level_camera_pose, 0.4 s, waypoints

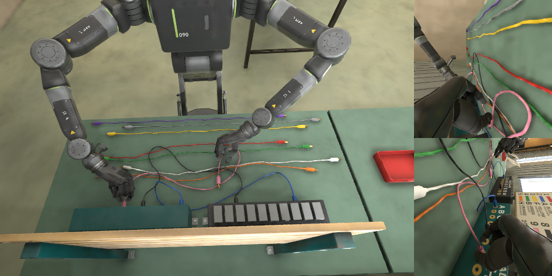R -317 747 188, 4 69 -72, 100 -1 5, 9, tips 15 30 124, 15 64 125, 6 43 74, -10 41 66, -21 39 60. L 41 766 344, -23 70 -68, 95 2 -30, 9, tips 15 -29 124, 16 -64 125, 6 -43 74, -10 -40 66, -21 -39 59. Base. Camera 809, -3 87 50, 100 3 0
R421687297504569428600499505009t500500500i500500500m500500500r500500500l500500500 L510692336477570432595502470009t500500500i500500500m500500500r500500500l500500500 B500500500

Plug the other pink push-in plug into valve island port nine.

Rt499500500 L508691326481569430597502475009i500499500
